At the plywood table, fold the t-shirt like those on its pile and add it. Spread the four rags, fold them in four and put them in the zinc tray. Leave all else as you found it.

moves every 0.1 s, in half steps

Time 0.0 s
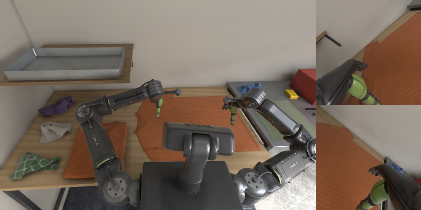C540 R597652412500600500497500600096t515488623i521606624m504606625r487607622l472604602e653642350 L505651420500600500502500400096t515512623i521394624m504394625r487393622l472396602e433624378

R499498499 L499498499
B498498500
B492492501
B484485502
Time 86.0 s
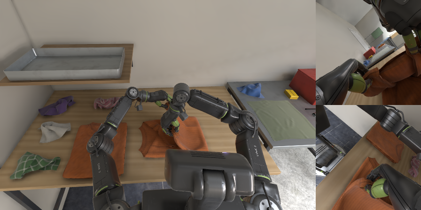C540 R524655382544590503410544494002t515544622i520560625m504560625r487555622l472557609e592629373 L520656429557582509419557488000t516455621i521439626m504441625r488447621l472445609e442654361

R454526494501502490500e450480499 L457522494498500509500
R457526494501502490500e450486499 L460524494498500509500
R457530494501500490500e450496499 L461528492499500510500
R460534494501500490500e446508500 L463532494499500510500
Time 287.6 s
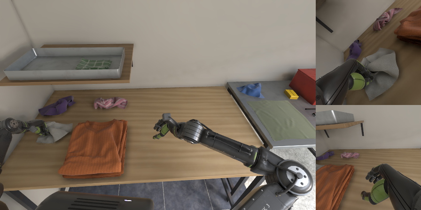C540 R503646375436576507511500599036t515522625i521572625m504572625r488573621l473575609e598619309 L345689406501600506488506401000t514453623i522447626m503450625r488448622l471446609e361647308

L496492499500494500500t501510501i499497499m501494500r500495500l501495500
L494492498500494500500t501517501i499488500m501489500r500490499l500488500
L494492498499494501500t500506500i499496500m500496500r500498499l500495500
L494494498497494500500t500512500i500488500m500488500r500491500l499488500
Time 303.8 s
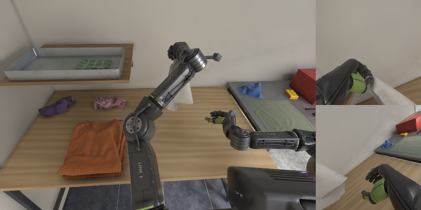C540 R571648404438544565572500569033t515523625i521570625m504571625r488571621l473573609e657628346 L529587434487579560516561423000t516452620i522442625m504443625r488448622l472445610e489604342

R500496497
hold
hold
hold
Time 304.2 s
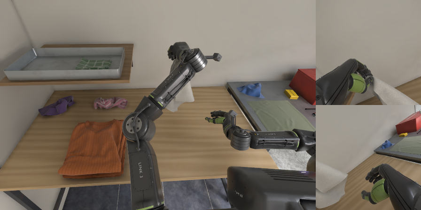C540 R571648404438544565572500569033t515523625i521570625m504571625r488571621l473573609e657628346 L529587434487579560516561423000t516452620i522442625m504443625r488448622l472445610e489604342

hold
hold
hold
hold
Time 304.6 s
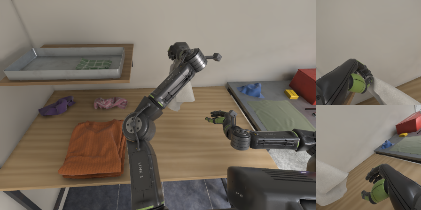C540 R571648404438544565572500569033t515523625i521570625m504571625r488571621l473573609e657628346 L529587434487579560516561423000t516452620i522442625m504443625r488448622l472445610e489604342

hold
hold
hold
hold
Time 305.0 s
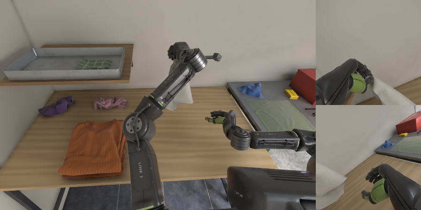C540 R571648404438544565572500569033t515523625i521570625m504571625r488571621l473573609e657628346 L529587434487579560516561423000t516452620i522442625m504443625r488448622l472445610e489604342

hold
hold
hold
hold
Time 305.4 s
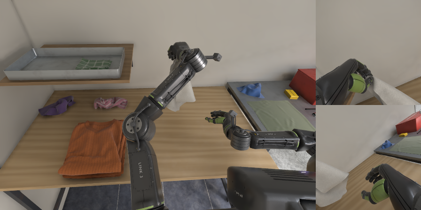C540 R571648404438544565572500569033t515523625i521570625m504571625r488571621l473573609e657628346 L529587434487579560516561423000t516452620i522442625m504443625r488448622l472445610e489604342

hold
hold
hold
hold
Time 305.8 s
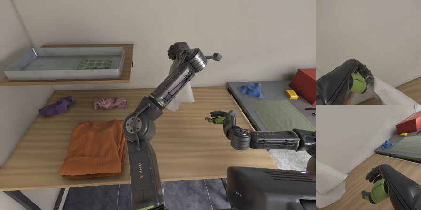C540 R571648404438544565572500569033t515523625i521570625m504571625r488571621l473573609e657628346 L529587434487579560516561423000t516452620i522442625m504443625r488448622l472445610e489604342

hold
hold
hold
hold
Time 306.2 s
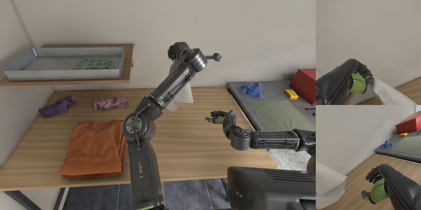C540 R571648404438544565572500569033t515523625i521570625m504571625r488571621l473573609e657628346 L529587434487579560516561423000t516452620i522442625m504443625r488448622l472445610e489604342

hold
hold
hold
hold
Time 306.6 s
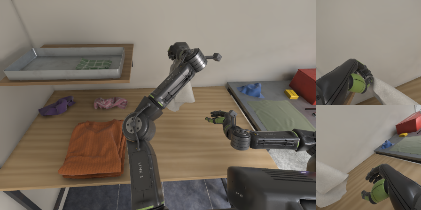C540 R571648404438544565572500569033t515523625i521570625m504571625r488571621l473573609e657628346 L529587434487579560516561423000t516452620i522442625m504443625r488448622l472445610e489604342

hold
hold
hold
hold
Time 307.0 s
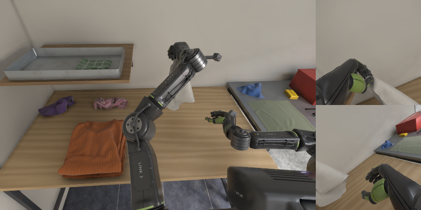C540 R571648404438544565572500569033t515523625i521570625m504571625r488571621l473573609e657628346 L529587434487579560516561423000t516452620i522442625m504443625r488448622l472445610e489604342

hold
hold
hold
hold
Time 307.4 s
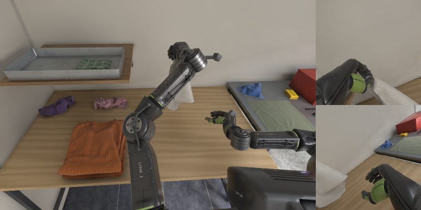C540 R571648404438544565572500569033t515523625i521570625m504571625r488571621l473573609e657628346 L529587434487579560516561423000t516452620i522442625m504443625r488448622l472445610e489604342

hold
hold
hold
hold
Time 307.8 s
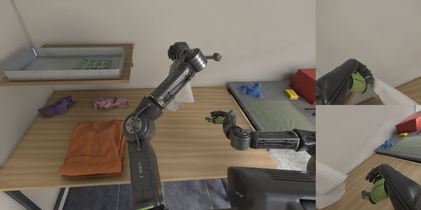C540 R571648404438544565572500569033t515523625i521570625m504571625r488571621l473573609e657628346 L529587434487579560516561423000t516452620i522442625m504443625r488448622l472445610e489604342

hold
hold
hold
hold
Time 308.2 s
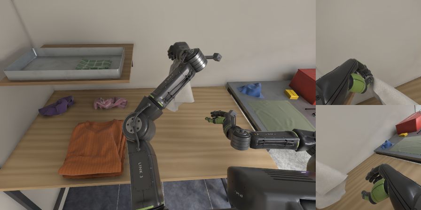C540 R571648404438544565572500569033t515523625i521570625m504571625r488571621l473573609e657628346 L529587434487579560516561423000t516452620i522442625m504443625r488448622l472445610e489604342

hold
hold
hold
hold
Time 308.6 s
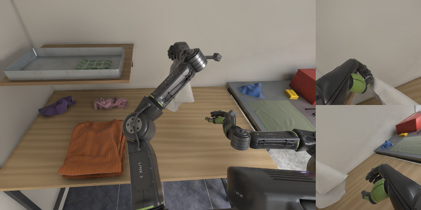C540 R571648404438544565572500569033t515523625i521570625m504571625r488571621l473573609e657628346 L529587434487579560516561423000t516452620i522442625m504443625r488448622l472445610e489604342

hold
hold
hold
hold
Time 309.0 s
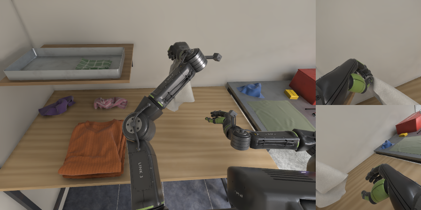C540 R571648404438544565572500569033t515523625i521570625m504571625r488571621l473573609e657628346 L529587434487579560516561423000t516452620i522442625m504443625r488448622l472445610e489604342

hold
R504498496500496500500 L498498493500508500500
R511500494501492501500e523516486 L497500489500514500500
R518500492501488501500e537524477 L493502483499520499500
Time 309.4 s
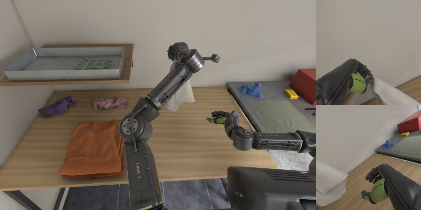C540 R573648404435543563570500572033t515523625i521570625m504571625r488571621l473573609e659629344 L529587433491579561511561422000t516452620i522442625m504443625r488448622l472445610e486605342

R522500490501486501500e542526471 L496502478499526499500
R524500492501484501500 L493502475499528499500
R522502493501482501500 L493502475499528501500
R521500492501482501500 L494506476499530501500
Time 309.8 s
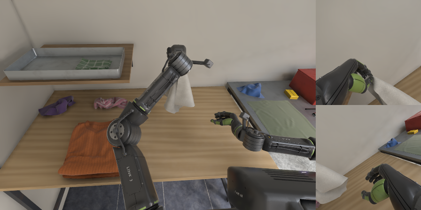C540 R578649402428542555560500580033t515523625i521570625m504571625r488571621l473573609e669633337 L528588428504580560494560421000t516452620i522442625m504443625r488448622l472445610e477609341

R519500493500484500500 L494502476499530499500e460516488
R518502495500484500500 L493504475499528499500
R517502496500482503500 L493502475497528500500
R517502496500482503500 L494504476497530500500
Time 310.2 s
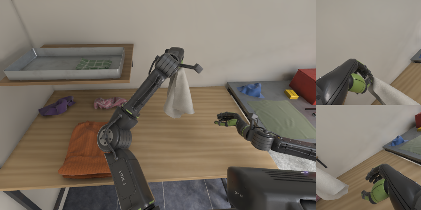C540 R581649401421541545549500587033t515523625i521570625m504571625r488571621l473573609e676634329 L528589423517580557477559423000t515452620i523442625m504443625r488448622l472445610e469612339

R514500496500482500500 L494504476499530499500l500501500
R511502497500482500500 L496504475499528499500
R510500498501482501500 L496502475497528500500
R507500498500484500500 L497504476499528501500
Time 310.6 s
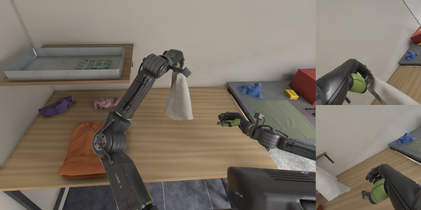C540 R584650400415541534538500593033t515523625i521570625m504571625r488571621l473573609e680635323 L528590418528581551461558429000t515452620i523442625m504443625r488448622l472446610e464617337

R506500500500484500500 L494504476499528501500
R503502500500482500500 L496504475497530500500
R503502500500482500500 L497504476497530500500
R501502501500482500500 L497506476497528500500
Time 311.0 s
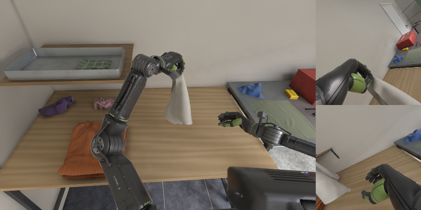C540 R584651400412541523525500597033t515523625i521570625m504571625r488571621l473573609e682634320 L527592413538582543445557439000t515452620i523442625m504443625r488448622l472446610e462620337

R499502501500482500500 L497504473499528501500
R497502500500482500500 L497504473499528501500
R499502501500482500500e493472505 L499504475499528501500
R497504503500482500500 L499504475499528501500
